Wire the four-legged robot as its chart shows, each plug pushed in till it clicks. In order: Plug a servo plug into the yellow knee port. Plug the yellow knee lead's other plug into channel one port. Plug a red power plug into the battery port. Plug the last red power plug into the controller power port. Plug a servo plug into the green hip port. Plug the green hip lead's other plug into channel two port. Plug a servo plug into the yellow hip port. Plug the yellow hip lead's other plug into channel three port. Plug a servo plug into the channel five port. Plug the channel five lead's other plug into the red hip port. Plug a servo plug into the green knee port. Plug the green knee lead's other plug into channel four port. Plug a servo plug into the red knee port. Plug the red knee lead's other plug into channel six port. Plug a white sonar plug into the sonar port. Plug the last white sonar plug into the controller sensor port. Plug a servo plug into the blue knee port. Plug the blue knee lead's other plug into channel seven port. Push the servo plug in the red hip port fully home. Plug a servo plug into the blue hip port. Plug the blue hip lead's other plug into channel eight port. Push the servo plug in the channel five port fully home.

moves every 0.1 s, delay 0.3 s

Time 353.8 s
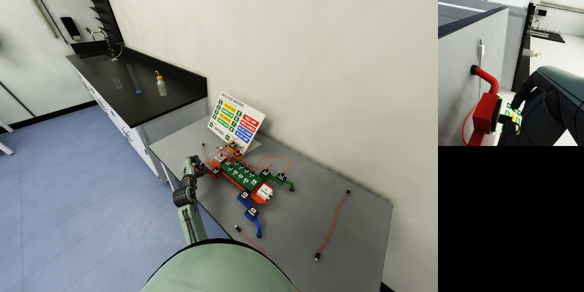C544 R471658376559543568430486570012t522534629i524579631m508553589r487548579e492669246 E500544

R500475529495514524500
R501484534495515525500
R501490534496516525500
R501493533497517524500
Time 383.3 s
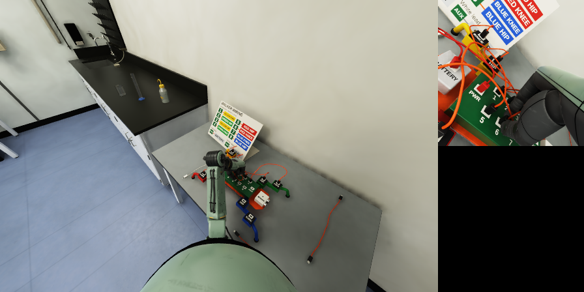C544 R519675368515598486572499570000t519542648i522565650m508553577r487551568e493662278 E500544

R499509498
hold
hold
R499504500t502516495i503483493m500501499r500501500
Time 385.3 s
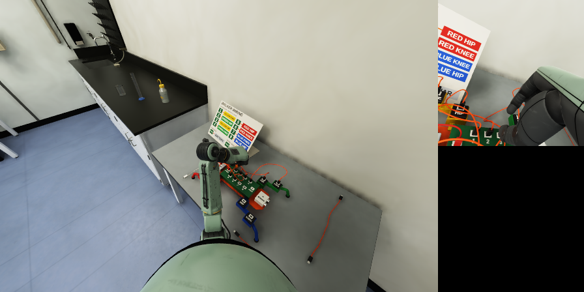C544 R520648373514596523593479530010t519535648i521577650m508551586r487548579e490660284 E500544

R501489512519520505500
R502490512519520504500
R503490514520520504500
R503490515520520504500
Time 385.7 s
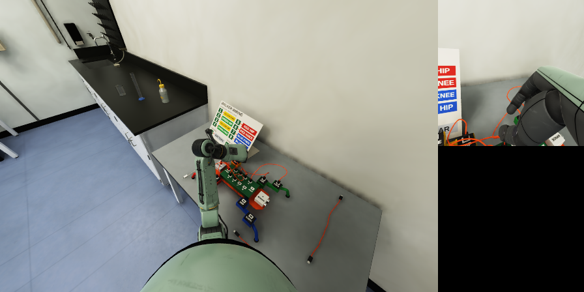C544 R521642378519587546598483492011t519535648i521577650m508552589r487548579e488658287 E500544

R503489516520519503500
R503487518522518502500
R503487518521516502500
R502492511513509501500
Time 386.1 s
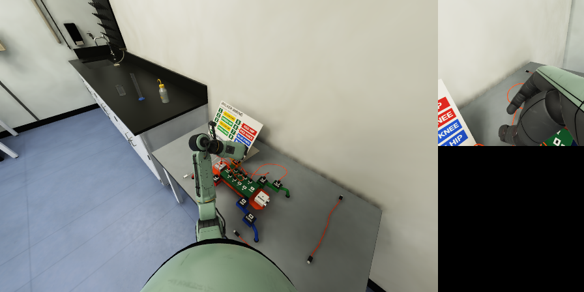C544 R522636385531572563591496459011t519535648i521577650m508552589r487548579e486655293 E500544

hold
hold
R500500499500500500500
hold
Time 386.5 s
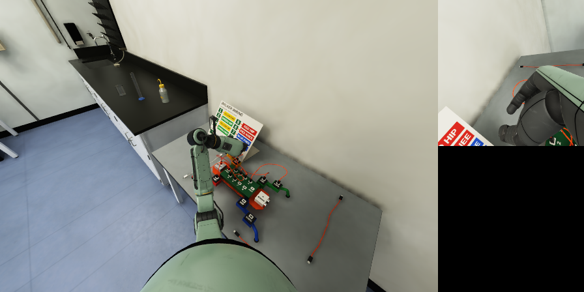C544 R524631391542556571582509444011t519535648i521577650m508552589r487548579e484651298 E500544

Ri500500501
Rt500495502i499507502
Rt500481503i499522503
Rt501468502i499535500
Rt501464499i500535498
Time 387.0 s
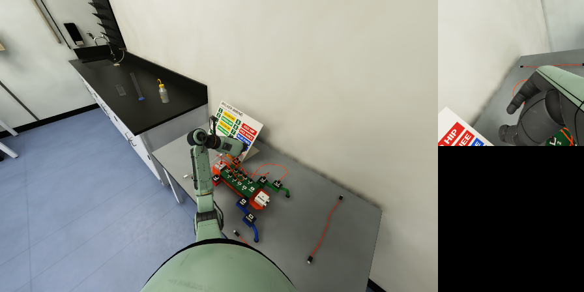C544 R524631391542556571582509444011t519535648i521578650m508552589r487548579e484651298 E500544

Rt500470496i500525496
hold
hold
hold
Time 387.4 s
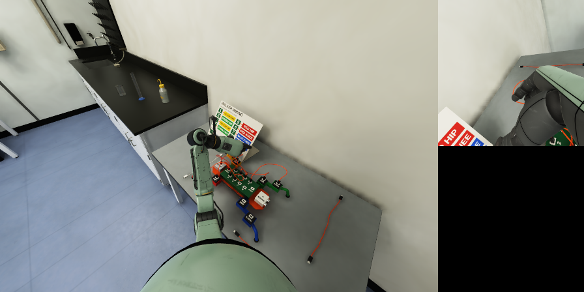C544 R524631391542556571582509444067t520498650i520617651m507552589r487548579e484651298 E500544

Ri500501500
B500500505
B500500515
B500500526
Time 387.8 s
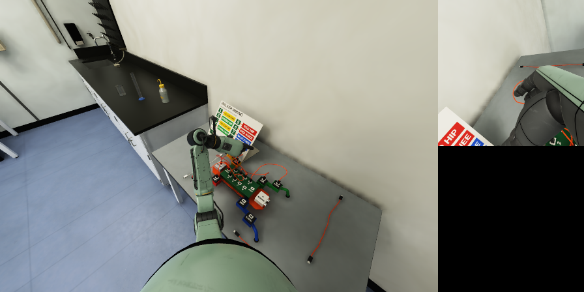C544 R524631391542556571582509444082t519487647i520625649m507552589r487548579e484651298 E500544

B500500535
R498500500 B500500544
B500500551
B500500556
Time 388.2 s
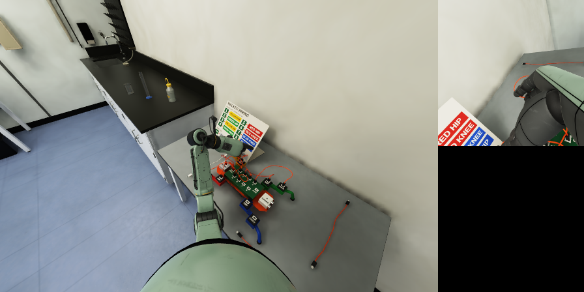C544 R524631391542556571582509444082t519487647i520624649m507552589r487548579e485652298 E500544

B500500560
B500500562
B500500562
B500500560
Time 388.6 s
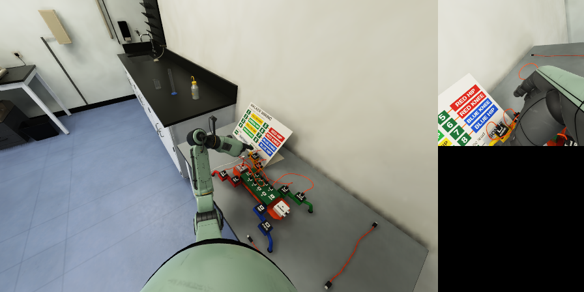C544 R524632391542556571582509444082t519487647i520624649m507552589r487548579e486651298 E500544

R500499500 B500500556
B500500551
B500500544
B500500536
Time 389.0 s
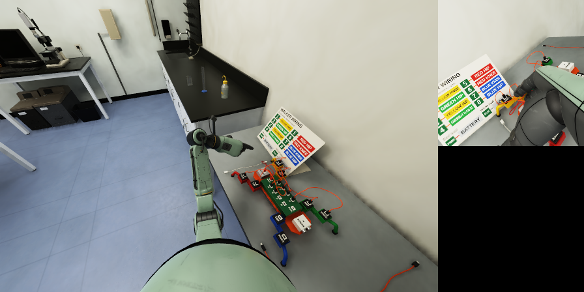C544 R524631391542556571582509444082t519487647i520624649m507552589r487548579e486651298 E500544

R501500500 B500500526
B500500515
R502500500 B501500506
B509500501
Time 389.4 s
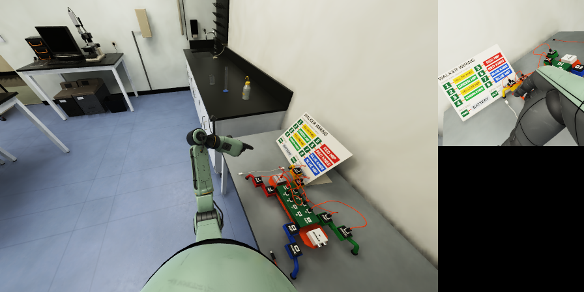C544 R524631391543556571582509444082t519487647i520624649m507552589r487548579e485651298 E500544

R501501500 B521500499
B534500499
B544500500
B549500500
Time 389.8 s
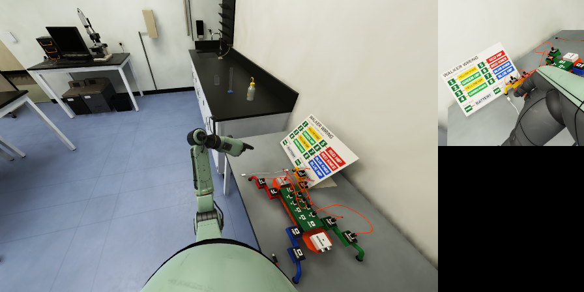C544 R524631392542555572582510444082t519487647i520624649m507552589r487548579e484652298 E500544

B549500500
B545500500
B536500500
B523500500
